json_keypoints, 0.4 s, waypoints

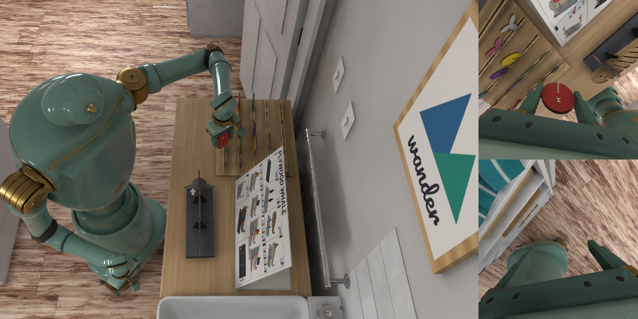R 320 -221 610, 0 0 -100, 0 -100 0, 110. L 411 309 999, 0 1 -100, -39 -92 -1, 57. Base. Camera 842 -410 2200, -24 48 -85, 85 52 5
{"right": {"points": [320.2, -220.5, 729.8, 320.3, -155.9, 609.6, 320.3, -285.9, 610.0]}, "left": {"points": [411.5, 308.3, 1118.8, 396.6, 274.0, 998.5, 426.2, 344.8, 999.1]}, "base": [0.0, 0.0, 0.000]}

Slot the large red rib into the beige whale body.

{"right": {"points": [320.1, -220.6, 729.6, 320.2, -155.9, 609.5, 320.2, -285.9, 609.8]}, "left": {"points": [415.2, 168.1, 1131.3, 388.9, 147.0, 1011.1, 442.7, 190.1, 1011.5]}, "base": [0.0, 0.2, 0.000]}
